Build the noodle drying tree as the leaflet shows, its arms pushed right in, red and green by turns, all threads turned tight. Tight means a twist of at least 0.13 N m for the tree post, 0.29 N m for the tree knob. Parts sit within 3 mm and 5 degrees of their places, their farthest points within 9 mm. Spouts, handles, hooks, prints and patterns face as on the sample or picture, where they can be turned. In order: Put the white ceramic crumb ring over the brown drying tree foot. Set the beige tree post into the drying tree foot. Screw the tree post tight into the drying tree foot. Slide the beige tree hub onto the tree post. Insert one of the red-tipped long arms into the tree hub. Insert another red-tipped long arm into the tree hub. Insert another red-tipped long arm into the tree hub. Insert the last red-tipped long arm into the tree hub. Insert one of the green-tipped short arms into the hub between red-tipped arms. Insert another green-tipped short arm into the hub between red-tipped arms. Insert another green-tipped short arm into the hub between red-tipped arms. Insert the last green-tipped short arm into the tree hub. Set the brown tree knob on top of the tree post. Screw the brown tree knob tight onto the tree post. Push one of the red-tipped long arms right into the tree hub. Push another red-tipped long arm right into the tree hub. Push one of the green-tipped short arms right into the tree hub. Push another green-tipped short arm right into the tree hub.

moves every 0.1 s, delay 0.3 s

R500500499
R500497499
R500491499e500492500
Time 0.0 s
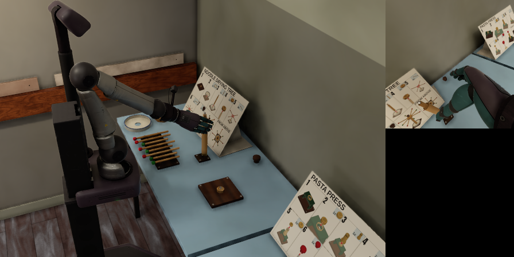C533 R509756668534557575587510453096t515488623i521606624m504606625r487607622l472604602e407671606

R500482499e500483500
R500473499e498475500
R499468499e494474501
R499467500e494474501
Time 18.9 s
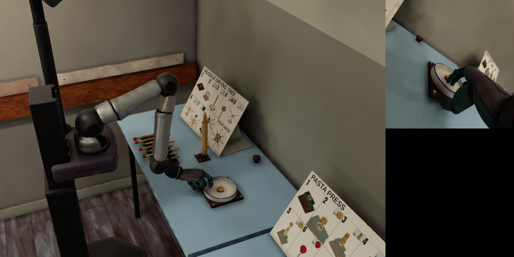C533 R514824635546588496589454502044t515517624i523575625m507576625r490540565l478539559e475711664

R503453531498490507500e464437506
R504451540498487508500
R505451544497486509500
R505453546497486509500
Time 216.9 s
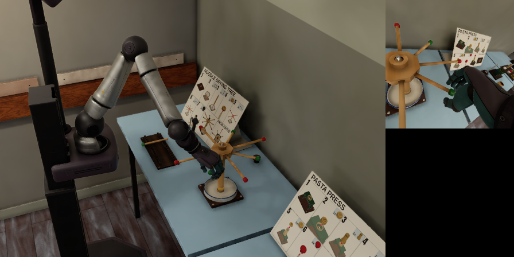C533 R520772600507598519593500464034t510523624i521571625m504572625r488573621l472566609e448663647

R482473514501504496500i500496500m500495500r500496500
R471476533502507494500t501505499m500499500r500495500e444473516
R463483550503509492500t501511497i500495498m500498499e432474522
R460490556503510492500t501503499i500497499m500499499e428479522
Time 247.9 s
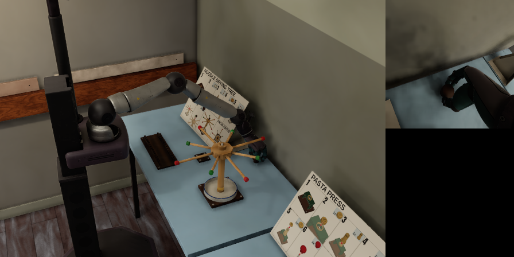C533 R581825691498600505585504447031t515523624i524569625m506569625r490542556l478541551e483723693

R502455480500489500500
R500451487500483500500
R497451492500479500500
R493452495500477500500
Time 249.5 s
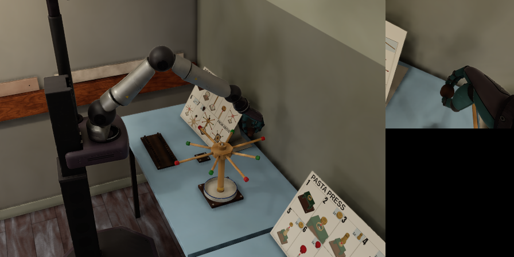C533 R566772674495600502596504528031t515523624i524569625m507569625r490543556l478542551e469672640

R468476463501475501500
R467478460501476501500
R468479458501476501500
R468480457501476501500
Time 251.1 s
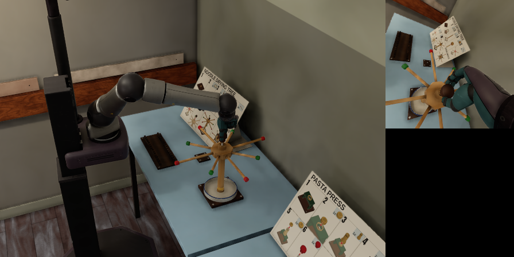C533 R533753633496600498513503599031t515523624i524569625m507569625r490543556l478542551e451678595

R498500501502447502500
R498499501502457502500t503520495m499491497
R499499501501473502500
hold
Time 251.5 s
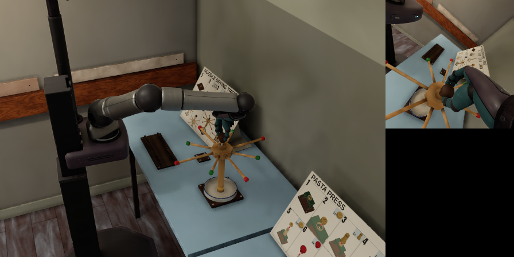C533 R533753633496600497453500588031t515523624i524569625m507569625r490543556l478542551e465690598

hold
hold
hold
hold
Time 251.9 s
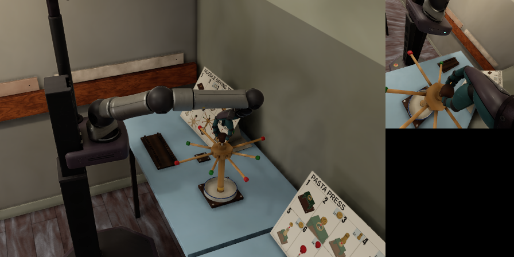C533 R533753633495600498423497564031t516523624i524569625m506569625r490543556l478542551e473694604

hold
R498499501
R498500502500500499500
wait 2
R499499500
hold
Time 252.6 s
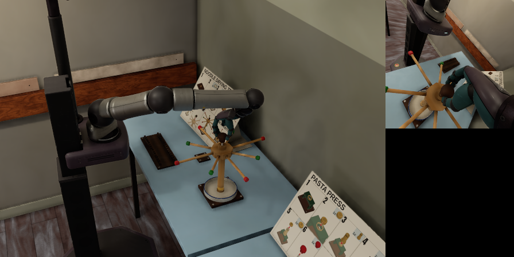C533 R533753634495600497423498564031t516523624i524569625m506569625r490543556l478542551e473694605

hold
R499503501498500498500t501520495
R499507502496500497500
R499509502495500497500
R498508501
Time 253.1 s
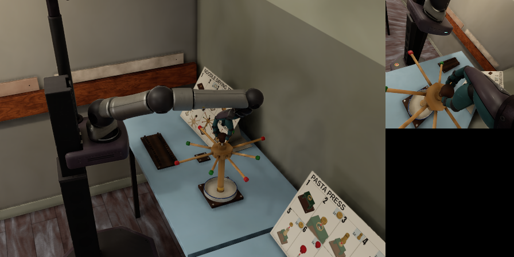C533 R533754634496600497423499564031t516523624i524569625m506569625r490543556l478542551e473694604

R499506501498500499500
R499505500
R499504500
hold
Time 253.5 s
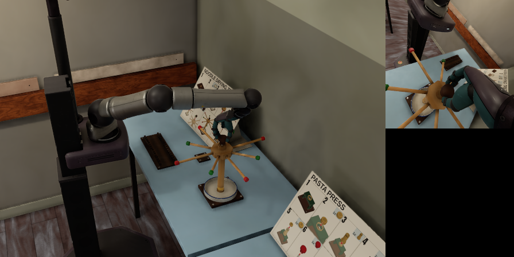C533 R533757634498600492423503564031t515523624i524569625m506569625r490543556l478542551e473693605

hold
R499500500501507499500t501521494
R499500500501514499500m500491497
R499500500503520499500t501522494
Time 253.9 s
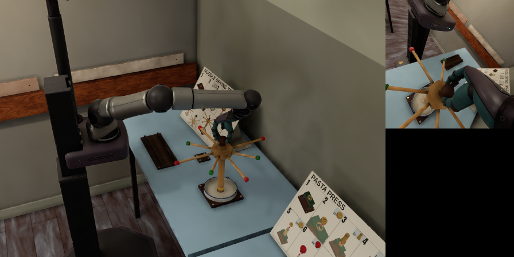C533 R533758634498600492423504564031t515523624i524569625m506569625r490543556l478542551e473693605

R499500499504522499500
R499500499505523498500e482497480
R498500499505526497500
R498500499504538497500
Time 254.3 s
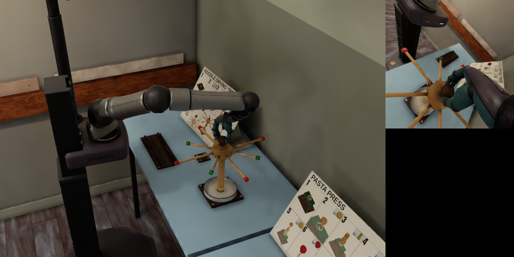C533 R533758634498600495436503577031t514523624i524569625m506569625r490543556l478542551e469692601

R499500500502551498500
R499500500501561499500
R499500500501565500500
R499500500501566500500
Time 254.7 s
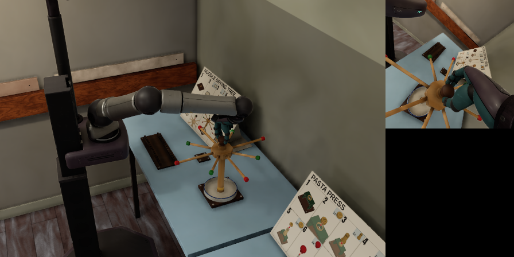C533 R533758634500600499464501593031t514523624i524569625m506569625r490543556l478542551e463690596

R499500500501566500500t504521494m500490496
R499500500500565499500
R499500500500564499500
R499500500500559499500
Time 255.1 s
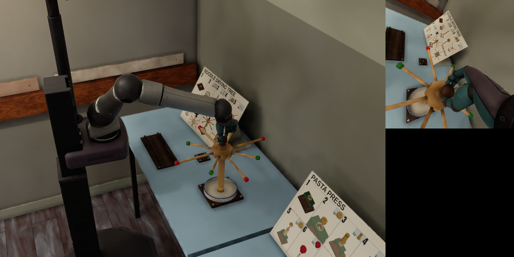C533 R533758634499600500538501592031t514523624i524569625m506569625r490543556l478542551e447676594

R499500500500553499500
R499500500499547499500
R499500500499541499500e500481564
R499500500499537499500
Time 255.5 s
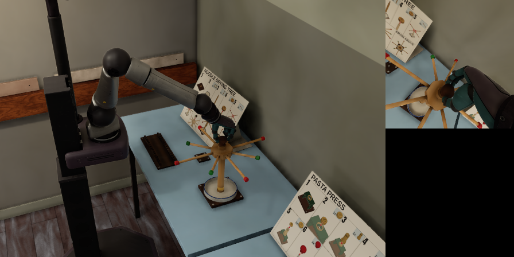C533 R533758634499600500593501536031t515524624i524569625m506570625r490543556l478542551e435657616

R499500500500534500500e503493552
R499500500500533500500e504496550
R499500500499533500500
R499500500499533500500
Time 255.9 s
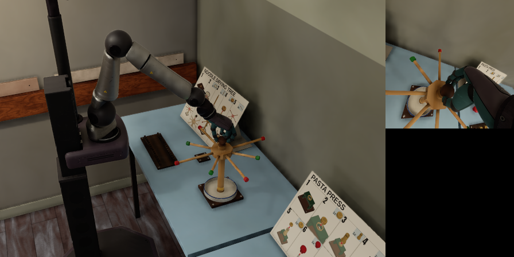C533 R533758634500600501600500495031t515524624i524570625m506570625r490543556l478542551e435652632

R499500500499532500500
R499500500499536501500
R499500500498545501500e517510537
R500499500498556501500
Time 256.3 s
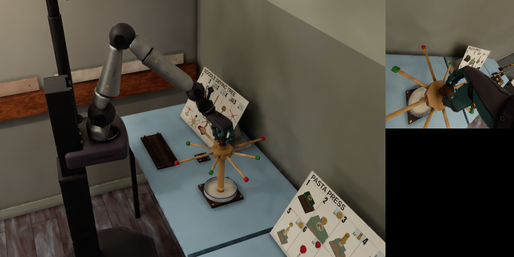C533 R533758634500600502591501458031t515524624i524570625m506570625r490543556l478542551e437651648

R499499500498562501500
R499499500498565501500
R499499500499565501500
R499499500499566501500
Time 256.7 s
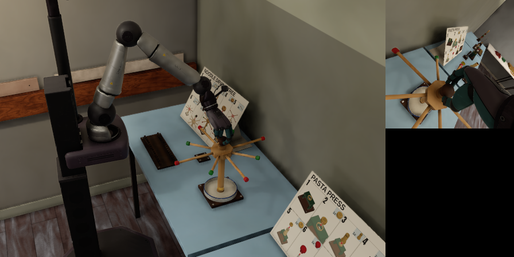C533 R533758634500600502547501412031t516524624i524570625m506570625r490543556l478542551e444656664

R499499500500565501500
R499499500500565501500
R499499500500565501500t501520495i498487497m500489496
R499499499500565501500
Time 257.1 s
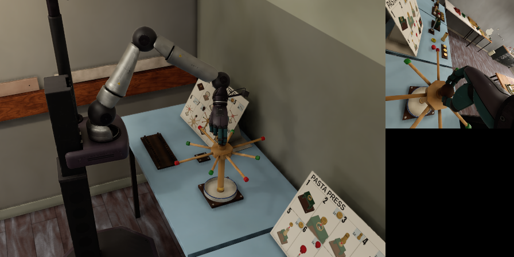C533 R533758634501600500472500404031t516524624i524570625m506570625r490543556l478542551e459667672

R498499499500565500500
R498499499501558500500
R498499500501539501500
R499499500501519501500
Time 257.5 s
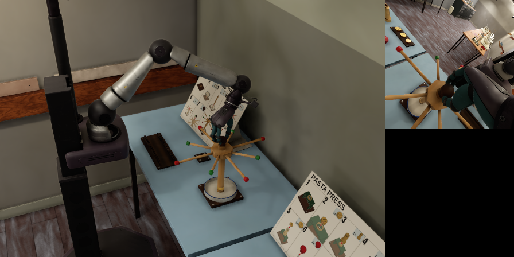C533 R533758634501600500418500443031t515524624i524569626m506570625r490543556l478542551e470677671

hold
hold
hold
Rt502514497i499492498m500493498
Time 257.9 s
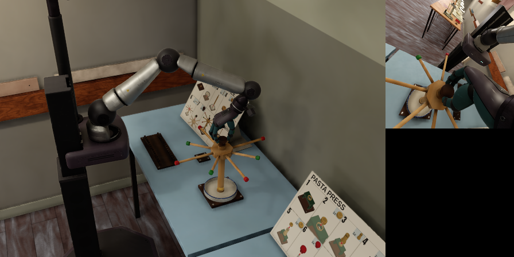C533 R533758634500600500401500483031t515523624i524569626m506569625r490543556l478542551e478684665

R498500500500497500500t500503500i500498500m500498500
R498500500500490500500t500498500i500502500m500501500e497496502
R499500500500479500500t500497500i500504500m500504500
R499500500500462500500t500495500i500507500m500506500r500499501l500500501
R499500500500446500500m500506500r500498504l500498504
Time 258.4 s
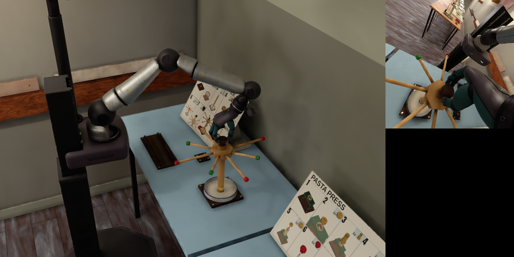C533 R533758634500600500402500480033t515522624i524570626m506570626r490543556l478542551e478683665

R498499500500435500500t500498500i500503500m500503500r500499503l500499503
R498498500499431500500r500498506l501498505
R499498499499430500500l501500503
R499499500499430500500r500500504l500500503e451460494
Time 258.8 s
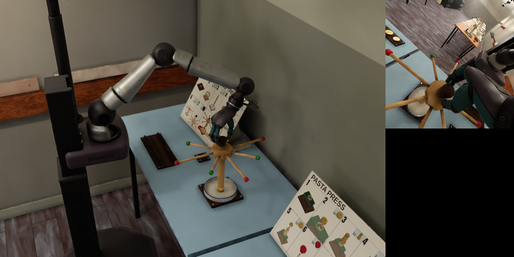C533 R533758634500600501426501433044t515517624i524576626m507576626r490541559l478540554e470676671

R499499500500430499500r500501503l500500502
R499499500500430499500r500500502
R499499500500430499500r500500502
R499500500500431499500r500499501l501500501
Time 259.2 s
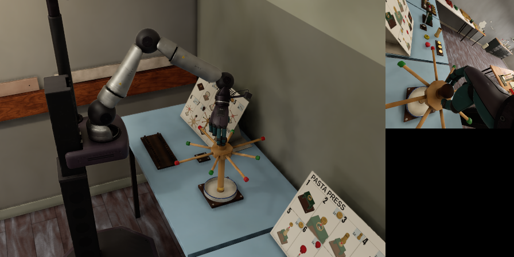C533 R533758634500600501499501400044t515518624i524576626m507576626r490541564l478540557e454663670

R499500500500440499500
R499499499500450499500
R499499499500457499500
R499499499500461499500l500499501
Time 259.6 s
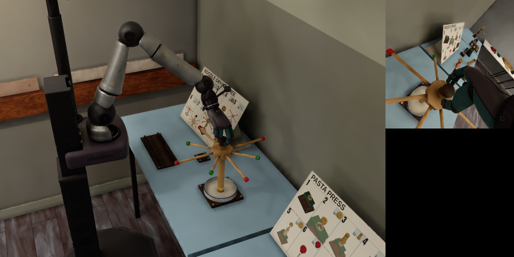C533 R533758634499600501571501429044t515518624i524576626m507576626r490540566l479540559e441654660

R498499498500464499500
R499498498500466499500e493500453
R499498498500467499500e494503452
R499499499501466499500e496506449
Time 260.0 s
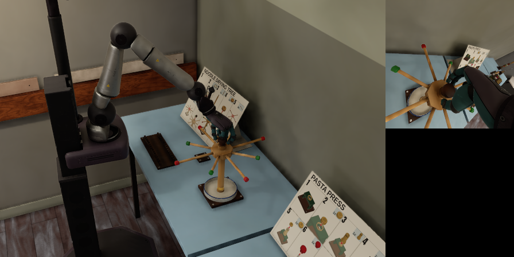C533 R533758634499600500595501470044t515518624i524576626m507576626r490540566l479539560e437651646

R499499499501463500500
R500499499501459500500e499516438
R500498499501455499500
R500498500501447499500
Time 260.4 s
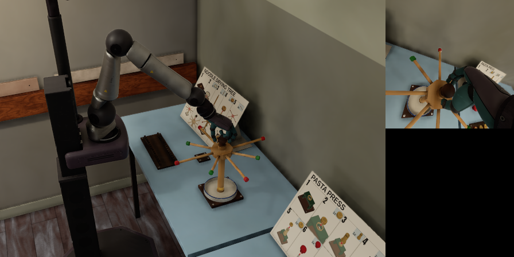C533 R533758634499600500600501510044t515518624i524576626m507576626r490540566l479539560e436653630

R499498500501439499500
R499499499501433500500
R499500498501431500500
R499500499501430500500
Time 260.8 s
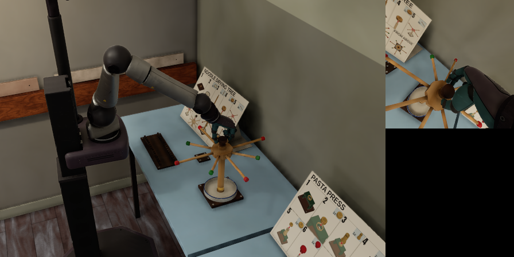C533 R533758634500600499577501564044t515518624i524576626m507576626r490540566l479539560e438662607

R498501500500430500500
R498501500500430501500
R498502500499430501500
R498502500499430501500
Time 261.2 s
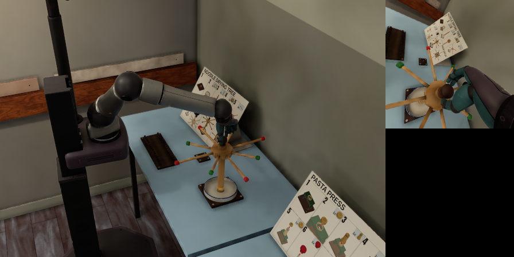C533 R533757634501600500517499599044t515518624i524576626m507576626r490540566l479539560e447675596

R498501501499434501500
R498500501498453501500
R498500501498474501500
R498500500498491501500
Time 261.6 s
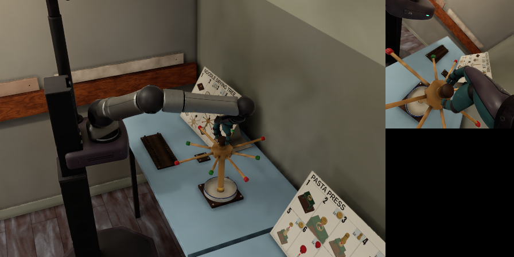C533 R533758634501600502432500574044t515518624i524576626m507576626r490540566l479539560e468692600

hold
hold
hold
Rt500505500i500494500m500494500
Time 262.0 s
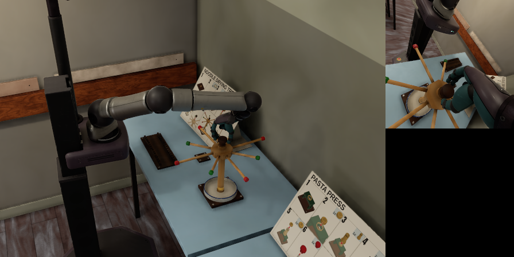C533 R533758634501600501418500557044t515518624i524576626m507576626r490540566l479539560e472694604

R498500501499501500500
R499500501499502500500t500505500i500494500
R499500501500503500500t500504500i500494500m500494500
R499499501500508500500t500499500i500496500m500499500
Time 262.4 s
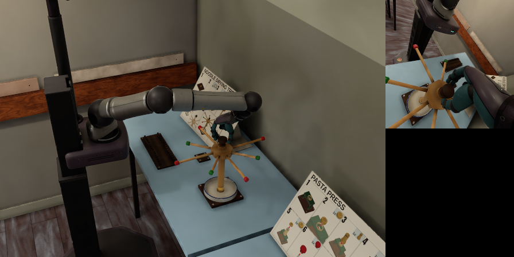C533 R533758634500600500418500557036t515521624i524572626m507572626r490540566l479539560e473694604

R499499501500516500500t501507499i499495499m500496499l500501499
R499500500500534500500t501516497i498493498m499493497r500500497l501500497
R499500500500551500500t502523494i498490497m499490496
R499499500500563500500r500500497l501500497
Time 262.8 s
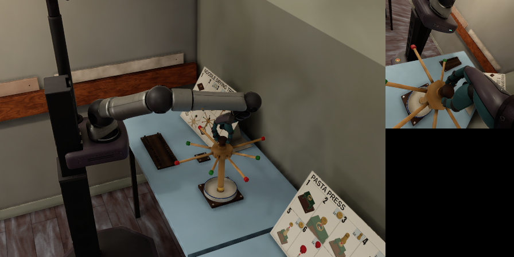C533 R533758634500600500423500564034t515520625i524569626m507570626r490540566l479539560e472693603

R498499500500568499500t502522494i499487497m500489497r500500497l501500497e448465479
R499499501501569499500r500500497
R498499501501570499500r500500497l500500498
R498499500500570499500m500489496r500500497l500500498
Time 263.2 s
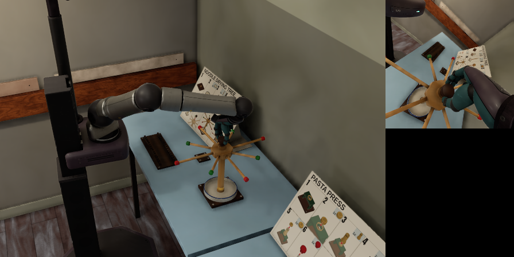C533 R533758634499600499478501597031t515523624i524569626m506569625r490540562l479539556e459685596

R498499500500570499500
R498499501500569499500r500501498l500501498
R498500500500567499500
R498500501499558499500
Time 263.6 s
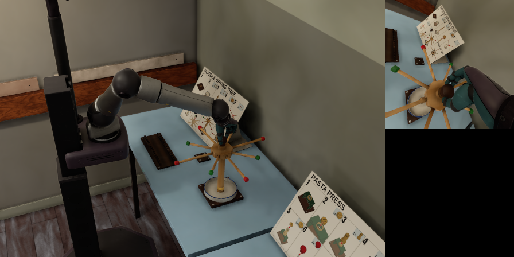C533 R533758634499600500547501588031t514523624i525568626m506569625r491540559l479539554e445673597

R498499500499548499500t504522494r499501499l500501499
R498499500499540500500e498481560
R498499500499536500500
R498499501499533500500r500501499l500501499e502492552
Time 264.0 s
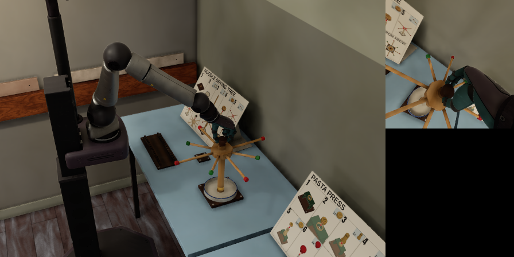C533 R533758634499600500597501526031t514523624i525568626m506569625r490541557l479540552e436655622

R498499501499532500500
R498499501499531500500
R498499501499531500500i497488496r500502499
R498499501499535500500e508503546
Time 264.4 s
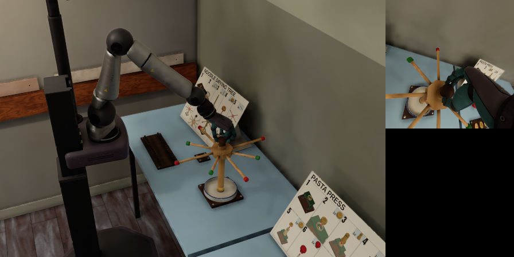C533 R533758634499600500599501485031t515523624i525568626m506569625r490542556l478542551e436652640

R498499501499541500500
R499499501499547500500
R499499501498555500500
R499498500498562500500
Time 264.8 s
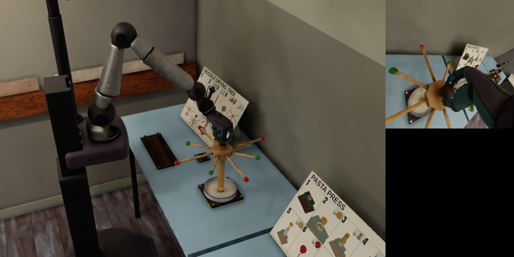C533 R533758634500600501585501447031t515523624i524569626m506569625r490543556l478542551e439652655

R499498501498567501500
R499498501499569501500
R499498501499569501500e548538520
R499498501500569501500
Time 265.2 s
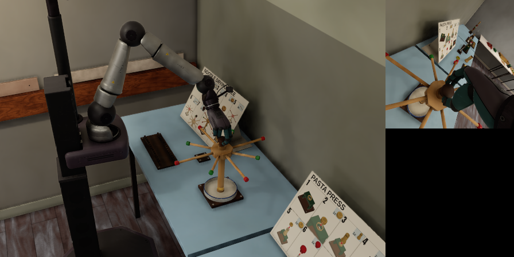C533 R533758634501600501531500405031t515523624i524569625m506569625r490543556l478542551e447659670

R499499500500569501500
R499499500500569501500
R499498501500569501500
R499498501500566501500
